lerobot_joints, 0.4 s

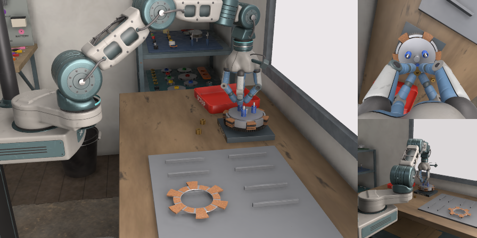R joints 36 -55 49 56 0 75 -143, 674 68 111, 0 0 -100, -95 30 0, 16, tips 0 -18 157, 18 0 158, 0 17 157, -17 0 158. Torso joints 534. Base. Camera 355 -1121 582, 9 91 -41, 99 -11 -2
{"j1.pos": 35.7, "j2.pos": -54.5, "j3.pos": 48.6, "j4.pos": 56.2, "j5.pos": -0.3, "j6.pos": 75.1, "j7.pos": -143.2, "grip.pos": 10, "thumb_x.pos": 0.0, "thumb_y.pos": -17.8, "thumb_z.pos": 157.0, "index_x.pos": 17.6, "index_y.pos": 0.0, "index_z.pos": 157.7, "middle_x.pos": 0.0, "middle_y.pos": 17.3, "middle_z.pos": 157.2, "ring_x.pos": -16.9, "ring_y.pos": 0.0, "ring_z.pos": 157.9, "t1.pos": 533.6, "forward.pos": 0.0, "left.pos": 0.0, "turn_left.pos": 0.0}

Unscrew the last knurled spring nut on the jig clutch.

{"j1.pos": 33.8, "j2.pos": -52.3, "j3.pos": 46.9, "j4.pos": 58.6, "j5.pos": 0.1, "j6.pos": 74.4, "j7.pos": -94.5, "grip.pos": 15, "thumb_x.pos": 0.0, "thumb_y.pos": -21.8, "thumb_z.pos": 156.0, "index_x.pos": 21.6, "index_y.pos": 0.0, "index_z.pos": 156.7, "middle_x.pos": 0.0, "middle_y.pos": 21.2, "middle_z.pos": 157.1, "ring_x.pos": -23.2, "ring_y.pos": 0.0, "ring_z.pos": 157.7, "t1.pos": 534.0, "forward.pos": 0.2, "left.pos": 0.0, "turn_left.pos": 0.0}
